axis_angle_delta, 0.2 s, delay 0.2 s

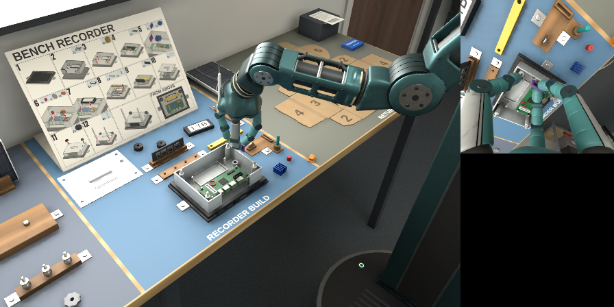R 304 -446 884, -1 0 -100, -2 100 0, 23, tips 0 -40 152, 9 5 153, -7 4 152. Base. Camera 846 68 1486, -54 -54 -65, -71 70 1

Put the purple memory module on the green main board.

position: 8.8 1.8 -1.6; rotation: 0.79 0.26 0.55 0.7; gripper: 0.8; thumb: 0.0 0.0 0.0; index: -0.4 -0.2 -0.2; middle: 0.5 -0.3 -0.3
base: 0.0 0.0 0.0
